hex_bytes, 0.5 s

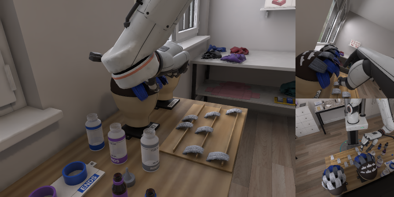R 33 201 620, 9 78 62, 48 -58 66, 26, tips 21 33 177, 21 100 178, 9 61 101, -14 58 90, -31 56 81. Base. Camera 449, -2 39 92, 100 4 0

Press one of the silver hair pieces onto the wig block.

47AA02A9BBA984D864CFE8008008008008008007F48098238007F381A8057F1838800800800
